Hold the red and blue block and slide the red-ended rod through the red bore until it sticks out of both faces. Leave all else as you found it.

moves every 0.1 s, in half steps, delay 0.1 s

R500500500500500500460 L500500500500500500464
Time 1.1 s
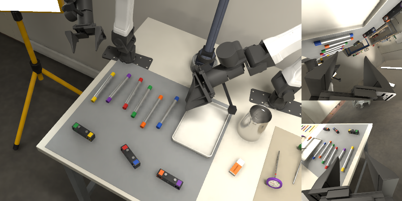C554 R455672427513552415401514494075 L540679386413547483484442420075

R507504496506488506500 L497498499513496500500
R519508487513468514500 L495494497532492500500
R532512483521448525500 L492486496551486500500
R540516482523438530500 L492478494561482500500
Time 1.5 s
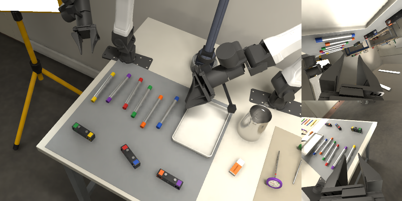C554 R458673425521557420402510481035 L540679386414549487487454412039

R545518483524430534500 L492476494571476499500
R547518482525426538500 L492478494579474497500
R543518483523420543500 L494480494585472495500
R542516486520416546500 L496478495589470493500
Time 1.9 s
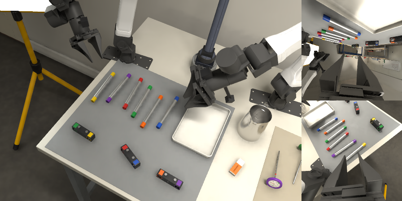C554 R468676421540574446421497438035 L538674385415553499502501400039

R536516488517414551500 L497476492590468493500
R532514487514412554500 L497472491589468493500
R524514483508414556500 L496474489584470493500
R522514478504414556500 L497476486580472492500
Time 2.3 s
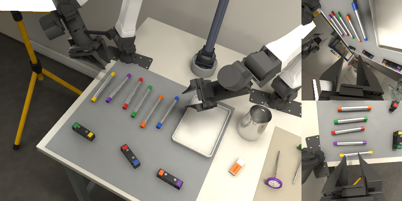C554 R475680419534592479472489405035 L538670384416552513523557421039

R523516473498416556500 L497478484571476493500
R525518473495418554500 L499480485561480494500
R528520470490422552500 L499486490543486496500
R531522466487426549500 L500492494522492497500
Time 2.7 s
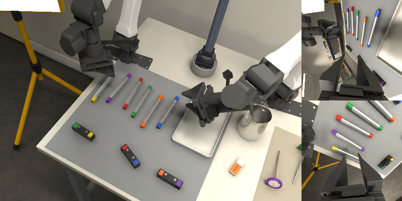C554 R481684413503599489539489409035 L538666381415547523536584460039

R533522466483432544500 L497496497508498499500
R534522463480436541500 L497496497
R536524463477442537500
R536524463475448532500
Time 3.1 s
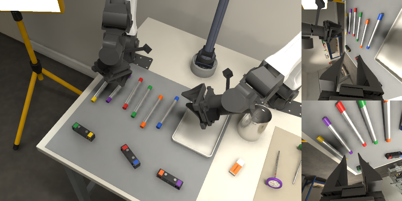C554 R487687406485596475574494433035 L538666381415547524537585463039

R536522469477454527500
R536522475478460522500
R525516485484472516500
R511508494
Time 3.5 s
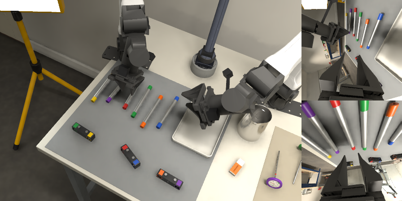C554 R494692400480587455590499457035 L538666381415547524537585463039

hold
hold
R499506503
R497526503502498499500
R496546506504498499500
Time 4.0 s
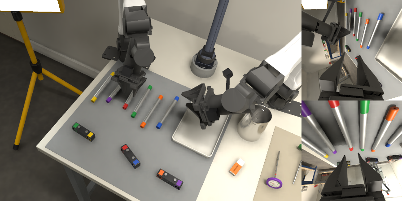C554 R495692399480586453592500460035 L538666381415547524537585463039

R495554504
R496550499
R497540497
R498530501
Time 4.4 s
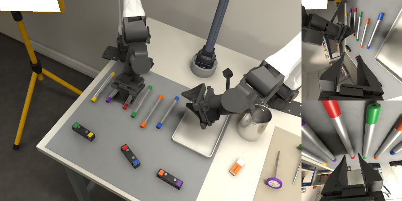C554 R494701399481587454592500461035 L538666381415547524537585463039

R499520504
R500516506502500499465
R499512504
hold
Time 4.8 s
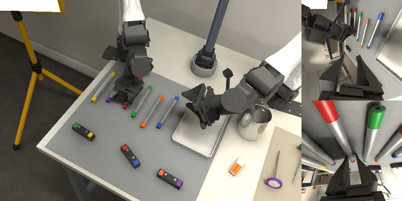C554 R494704398481586453592499461014 L538666381415547524537585463039

hold
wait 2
R496506508
R499476503500500500500
R499442498497502499500
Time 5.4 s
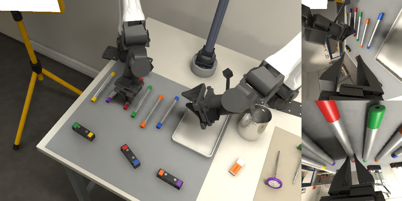C554 R494703398481586453592499461014 L538666381415547524537585463039

R504426488495512485500
R510430480492526469500
R514436474490536457500
R521436468487542448500
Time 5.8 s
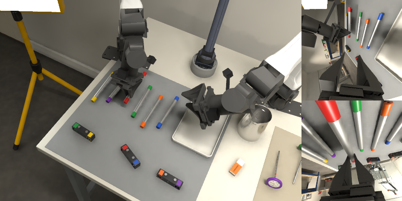C554 R495692397487588454586487451014 L538666381415547524537585463039

R530438452481546443500
R538446443474550441500
R546456436466550442500
R549466433461550446500
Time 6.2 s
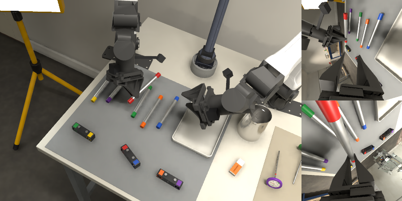C554 R502683389504583444555452432014 L538666381415547524537585463039

R543478435461550452500
R540486436459546461500
R533494442462542469500
R526504453469534477500
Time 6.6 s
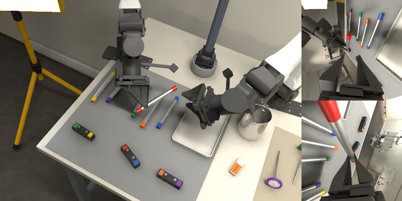C554 R510679376504563423514423438014 L538666381415547524537585463039

R516506471480520486500
hold
hold
hold
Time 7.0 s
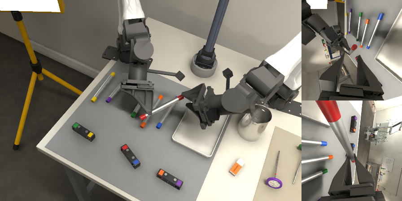C554 R512680371499554416501416446014 L538666381415547524537585463039

L484518508500498500500
L470538517
L460548518500496500500
L459544516
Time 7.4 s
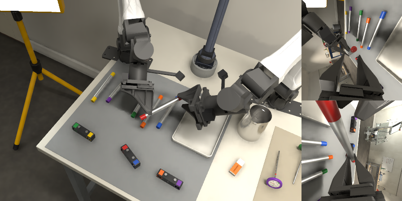C554 R512680371499554416501416446014 L534669383414547523537585463039

L470528512502498499500
L485516505502500499500
hold
hold
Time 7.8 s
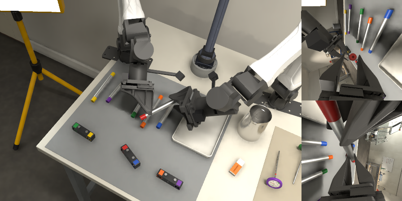C554 R512680371499554416501416446014 L529673384414546522536586463039

hold
L498506501500500500461
hold
hold
L501510502
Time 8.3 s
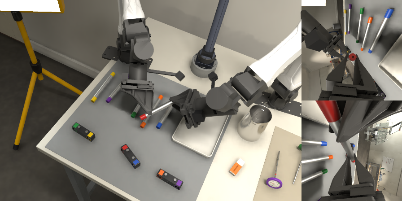C554 R512680371499555416501416445014 L529673384414545522535586463015

hold
hold
R501494497497500499519 L503504501
R499488503496500499500 L503496501500500500500
R489480529497498499500 L501492502499500503500
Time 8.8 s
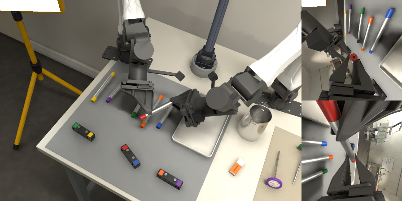C554 R512680371499555416501416445029 L529673384414545522535586463014

R476476554502498499511 L499490503
R474480536
R480492498 L500488500495500504500
R487504473506494504500 L503484497481500500500
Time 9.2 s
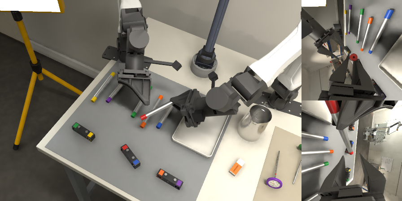C554 R509674377500553415501415447044 L529673384414545522536586463014

R488500464506484506500 L506482494465500495500
R488498458513460514500 L508482493453500491500
R487502456523436524500 L509480490444500489500
R487508456527422535500 L511484490437500488500
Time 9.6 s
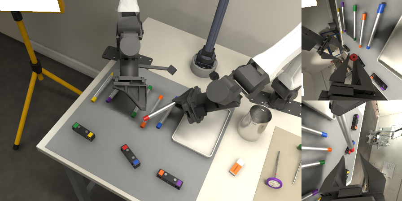C554 R506677372507560421512420441044 L531673384416553513540576448014

R488514458524416540500 L516486490432500487500
R487520456520414546500 L521494493429500484500
R487526454514412548500 L525500492427498484500
R480528454505412551500 L525506494425498485500
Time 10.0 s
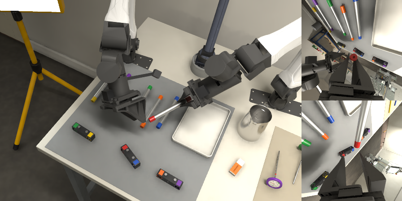C554 R504679363527576442564440452044 L534673382424563487548541422014

R481530456496414552500 L525504494426498487500
R482530460487416549500 L521500493427500489500
R485532463482420542500 L521498493429500490500
R489534468479426532500 L520502495434500493500
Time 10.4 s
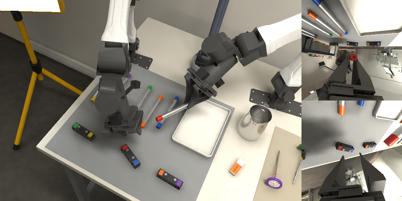C554 R500684354528585456595469501044 L539675381432558455551493414014

R494536470477430527500 L518506498439500493500
R495532474475438519500 L516504499447500495500
R497530478477450514500 L512502498456500496500
R501524491486470509500 L508502497472500497500
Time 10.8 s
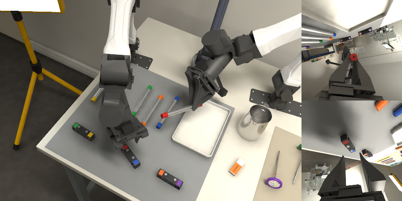C554 R498689348532584456587492548044 L544677380435539435549456425014

R502518499
hold
R503508503502498499500
L500502500498500501500
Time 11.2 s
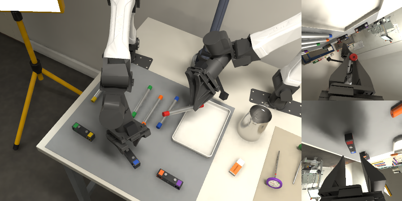C554 R498692347534582455580499559044 L545677380435533431548447430014

hold
hold
R509528495 L498494501499500503500
R519546487 L496488499499500504500
R523556480503498501500 L496488499500500506500
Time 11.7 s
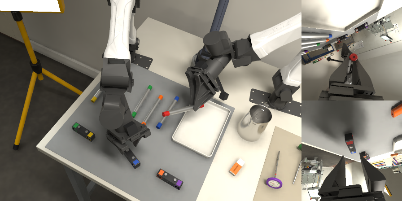C554 R498692346534582455580499560044 L545677380435532431548447430014

R523552480503498501500
R514544487
R507532496
R502520499 L496488501
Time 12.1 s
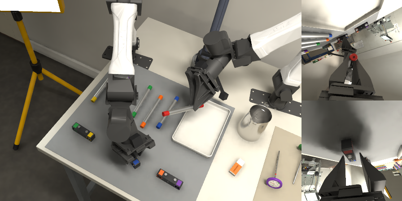C554 R502701343535583456580499561044 L544677380435532431548447430014

hold
hold
R502514506504500501460
R500514506504500501460
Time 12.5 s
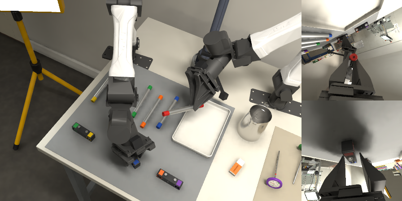C554 R502702342535582455580500561044 L544677380435532431548447430014

R500512506503500501460
hold
R501510504503500501465
R501510504
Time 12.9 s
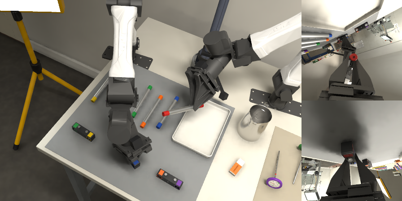C554 R502703342535582455580500561020 L544677380435532431548447430014

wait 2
R501502502
R498464494497500499500
R500420487491502499500 L494490500
R505390484489506499500 L482492496
R504374488487512500500 L468496492499502504500
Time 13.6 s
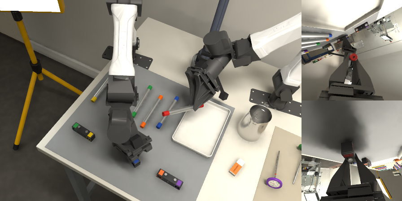C554 R502699343535583456580499560020 L544677379435532431548447430014

R511374496489514499500 L461494486
R521382506491514499500 L463490483
R537400515493514498500 L463486483
R548422522493514498500 L463486483
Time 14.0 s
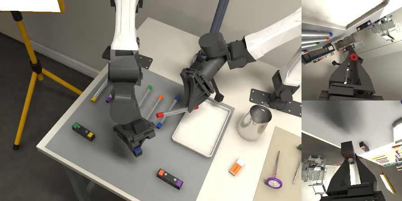C554 R504678343530581450585500552020 L539677377435532431548447430014

R537450515496510499500 L465486484
R516466505 L467486484497500505500
R506476498 L475488489
hold
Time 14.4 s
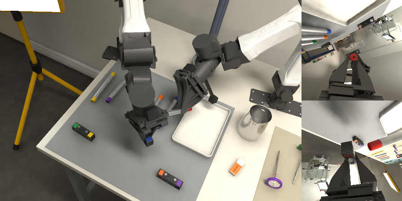C554 R509672347528582449588500548020 L534676375434531431548447430014

hold
hold
R497484492 L481492487500502500500
R497490492496500499500 L471492478
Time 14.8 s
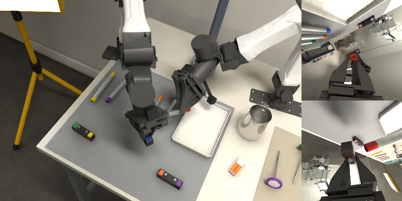C554 R510672347528582449588500548020 L533676374434531431548447430014

R501490496497500497500 L466490475
R504490499499498496500 L469490483
R506490500 L477494489
R509490503501500496500 L487498492
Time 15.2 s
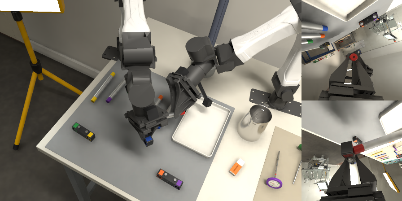C554 R509672347528582449587500549020 L529676371434532432547446430014

R511490502 L493504492
L496508493
R513490502500498494500 L497510492
R518490504 L496506493501500502500
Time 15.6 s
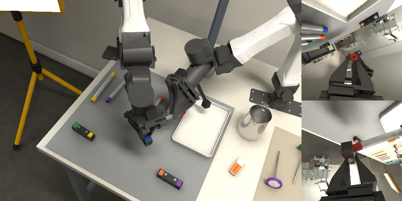C554 R509672347528582450588500548020 L528677370434531432547446430014

R530492513505496490500 L489474499506498500500
R539496521508494487500 L482442504511496501500
R541496522 L480440505509496503500
R541496522508494485500 L480448503
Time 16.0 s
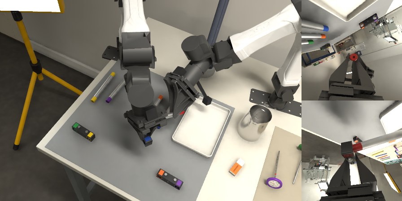C554 R510672347528582450588500548020 L528675371437538432545447428014

hold
hold
R554500535515492482500 L463446498505498520500
R568502547520490478500 L449438498509498520500
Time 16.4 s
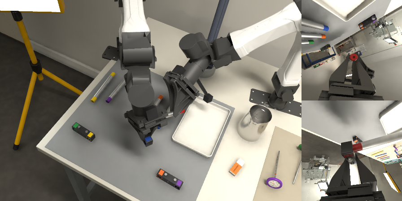C554 R510672347528582450588499548020 L528674371438540432545447428014

R581502553521484476500 L435434503511502520500
R590504560523480473500 L424434500510506524500
R586504562526488472500 L426432487505500534500
R580506562530498469500 L431432477501494542500
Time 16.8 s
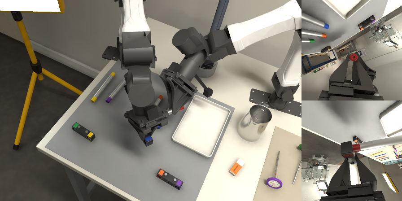C554 R510672347529582450586501550020 L527672371443548433542447426014

R587504564528490470500 L427438484501500540500
R591504564524480471500 L428446493503510533500
R582504563526488470500 L431440483501504535500
R563504555526500472500 L440438474498494539500
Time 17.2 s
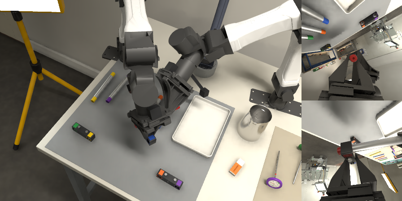C554 R513672348530582451586499551020 L524671370442548434543449426014

R562504553523494475500 L437446483499500534500
R570500550520484477500 L436452492499506528500
R566502552521490476500 L435448482498502530500
R545500540519500481500 L444444472498494532500
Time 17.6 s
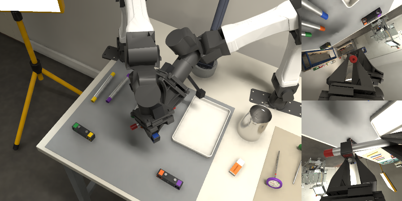C554 R516673351534583455585494552020 L520670369441547434543449425014

R541500535 L447446476498496530500
R546498537515496482500 L447448480497498528500
L449450481
L452450482499500530500
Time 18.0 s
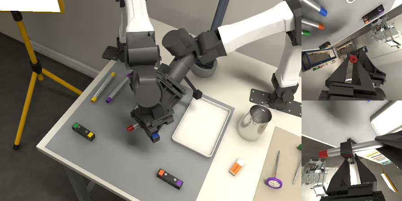C554 R515673350533583454586494551020 L518670368441546434543449426014

hold
hold
R542496532513496483500 L473456490496500525500
R531492523508496487500 L490464495494500519500
R518488509504498492500 L500468500496500512500
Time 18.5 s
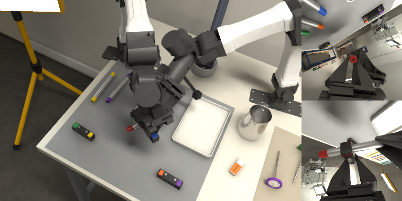C554 R515673350533583454586494551020 L518670367441546434543449426014

R500484494497500499500 L506470504498498507518
R495484491496502499500 L507476502499498503500
R499486492 L506486500
R502486493497500497500 L503488501499500503500
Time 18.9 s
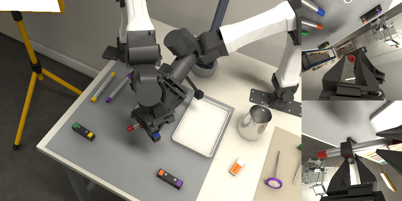C554 R514672349532582453586495551020 L519670368441546434543448426032

R501484491494500496500 L504482505
L515466525
R496488489495500497500 L526450546505498503513
R476498479496498499500 L539450546528496501500
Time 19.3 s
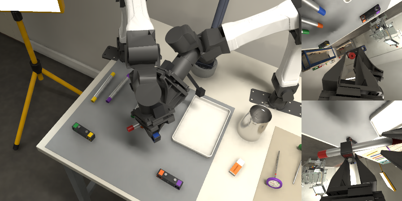C554 R514671349533582453586495551020 L521667371441546434543449426032

R453510467496494501500 L546458529551492502500
R442540458494492502500 L548464524562490502500
R447566461495490504500 L549464519565490504500
R461584471495488504500 L548464518566490503500
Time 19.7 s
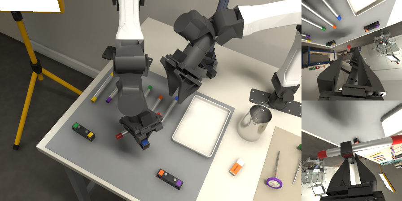C554 R505677344533582454584497554020 L529661377444566450547475415045

R475592483497490503500 L544464517563490504500
R489590493498494501500 L530472513541492503500
R499578496497496499500
R503554497 L506486500
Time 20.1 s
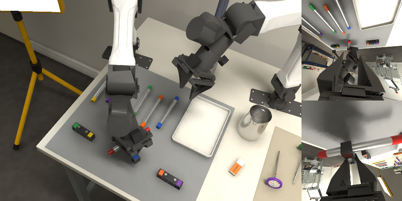C554 R501694342533583454581500559020 L536657380446580472551505414045

R501534497
R499522496
R500520500500498500500
R499524504504500499500
